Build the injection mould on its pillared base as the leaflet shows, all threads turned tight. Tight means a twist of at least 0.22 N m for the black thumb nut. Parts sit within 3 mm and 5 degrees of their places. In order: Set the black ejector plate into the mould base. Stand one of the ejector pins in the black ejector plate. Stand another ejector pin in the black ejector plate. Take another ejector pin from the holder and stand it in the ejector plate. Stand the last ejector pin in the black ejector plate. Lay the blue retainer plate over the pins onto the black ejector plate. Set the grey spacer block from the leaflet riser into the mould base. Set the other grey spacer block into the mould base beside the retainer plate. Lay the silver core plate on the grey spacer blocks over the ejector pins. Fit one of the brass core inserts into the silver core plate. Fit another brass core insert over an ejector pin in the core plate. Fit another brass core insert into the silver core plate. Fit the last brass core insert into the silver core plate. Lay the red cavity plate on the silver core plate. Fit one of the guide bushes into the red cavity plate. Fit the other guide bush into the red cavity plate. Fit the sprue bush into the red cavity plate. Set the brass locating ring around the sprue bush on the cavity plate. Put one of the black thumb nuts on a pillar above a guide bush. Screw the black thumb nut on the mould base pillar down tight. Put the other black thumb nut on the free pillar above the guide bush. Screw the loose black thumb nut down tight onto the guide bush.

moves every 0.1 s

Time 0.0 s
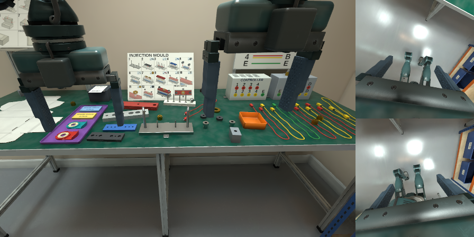C530 R524528305500600500599500514110e594488279 L459540315501600500599499515110e399498270 E491530

hold
R500498500 L500498500
R500492500e500492500 L500492500e500492500
R500485500e500484500 L500484500e500484500
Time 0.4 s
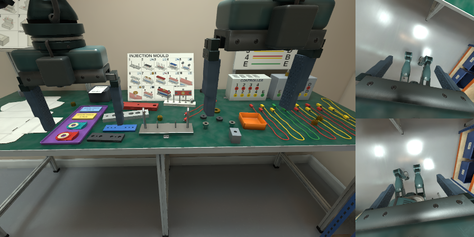C530 R524527305500600500599500514110e594489279 L459540315501600500599499515110e399499270 E491530

R500478500e500478500 L500478500e500478500
R500473500e499477500 L500474500e501477500
R500473500e499477500 L500473500e501477500
R500477500e500478500 L500476500e500478500
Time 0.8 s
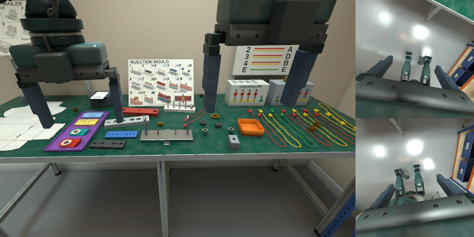C530 R524526305499600500599500514110e594489279 L458538315501600500599499515110e399499270 E491530

R500479500e500478500 L500478500e500478500
R500479500e500478500 L500480500e500478500
R500479500e500478500 L500479500e500478500
R500479500e500478500 L500479500e500478500
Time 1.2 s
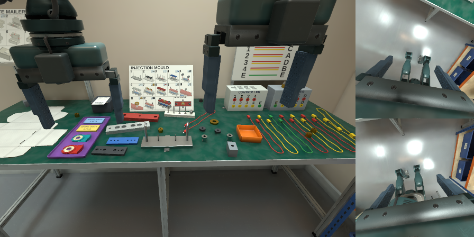C530 R524526305500600500599500514110e594488279 L458539315501600500599499515110e399497270 E491530

R500478500e500478500 L500478500e500478500
R500480500e500479500 L500480500e500479500
R500486500e501481501 L500486500e499481500
R500494500 L500494500
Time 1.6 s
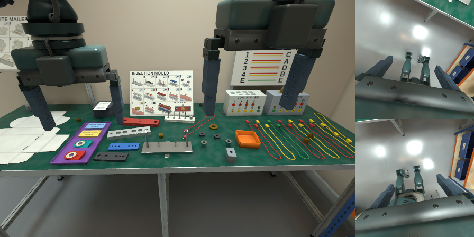C529 R524527305500600500599500514110e594489279 L459540315501600500599499515110e399498270 E491530

hold
hold
hold
hold
hold
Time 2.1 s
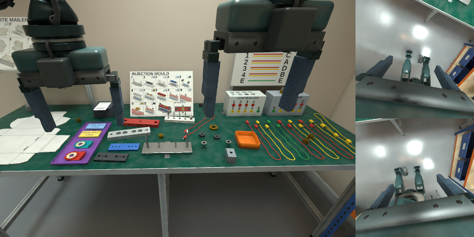C530 R524527305500600500599500514110e594488279 L459540315501600500599499515110e399498270 E491530

B504502499
B510506498
B518510497
B526515496
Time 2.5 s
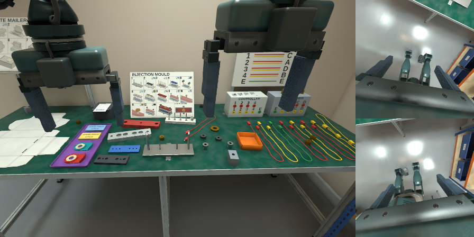C529 R524527305500600501599500514110e595488278 L459540315501600500599499515110e400498269 E491530

B533519495
B539522494
B545525493
B550528492
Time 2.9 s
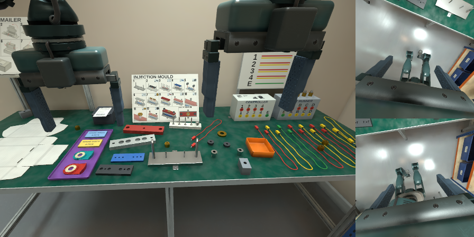C529 R524527305499600501599500514110e595488277 L458540315501600500599499515110e401498267 E491530

B555531491
B558532490
B561534490
B563535490
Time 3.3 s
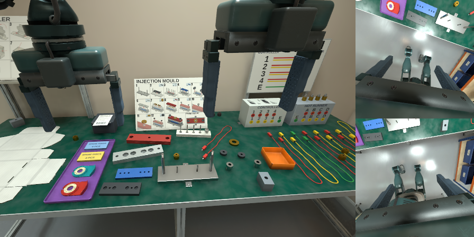C529 R524527305499600500599500514110e596488276 L458540315501600500599499515110e401498267 E491530

B564536490
B564536489
B563535489
B561534490
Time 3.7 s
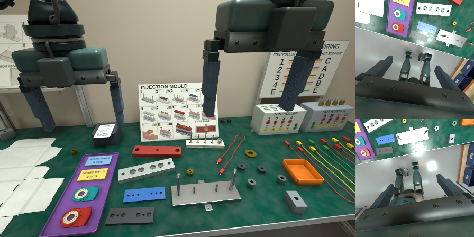C530 R524527305500600500599500514110e596488276 L459540315501600500599499515110e401498267 E491530

B558532491
B555531491
B551528492
B545525493
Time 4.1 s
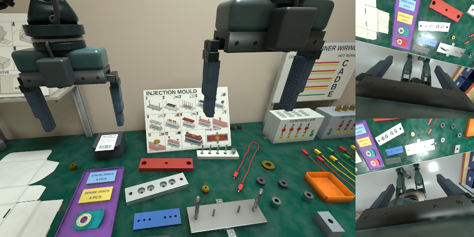C530 R524527305500600500599500514110e596488277 L459540315501600499599499515110e401498267 E491530

B539522494
B533519494
B526515495
B519510497
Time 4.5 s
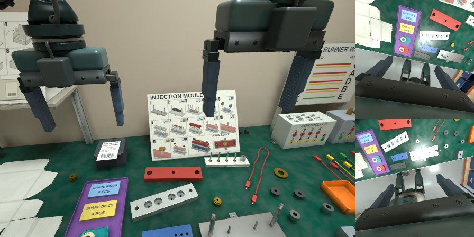C530 R524527305500600500599500514110e594488279 L459540315501600499599499515110e400498270 E491530

B511506499
hold
hold
hold
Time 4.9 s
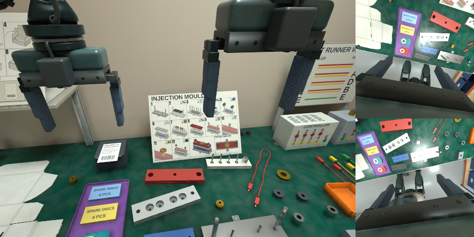C530 R524527305500600500599500514110e594488279 L459540315501600500599499515110e399498270 E491530

hold
hold
hold
hold
E503504
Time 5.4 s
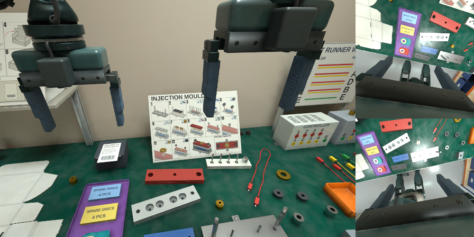C530 R524527305500600500599500514110e594488279 L459540315501600500599499515110e399498270 E491530

E514521
E528543
E537556
E531547
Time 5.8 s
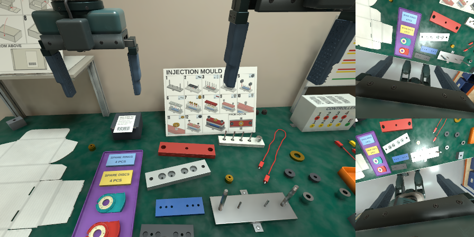C539 R533524303500600500600500504110e599485270 L468536320501600500600499504110e404494282 E497539

hold
hold
hold
hold
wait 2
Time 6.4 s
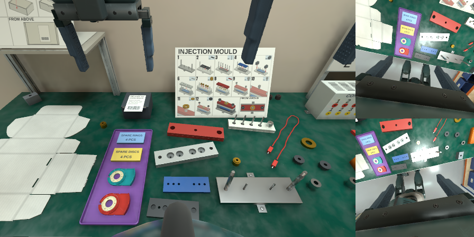C543 R536522302500600500600500499110e601483266 L472535322501600499600499500110e407493287 E500543

R495511499500505500460
R489523498500511500460
R484536498500518500463e493497504
R480544497500523500500e488494506
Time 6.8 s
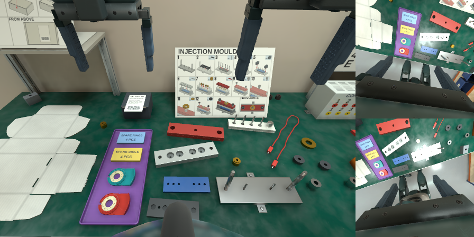C543 R532531301500600500599500485087e599483267 L472535322501600499600499500110e407493287 E500543

R478548496500526500500e484493508
R478549496500528500500e479493510
R478548497501530500500e475492511
R478548497501531500500e470491512
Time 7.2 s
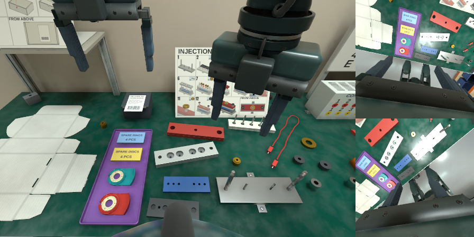C543 R523551300500600500585500447068e590480271 L472535322501600499600499500110e407493287 E500543

R478548497500531500500e465491514
R478549497500532501500e459492514
R477549497501532501500
R477548497501531501500
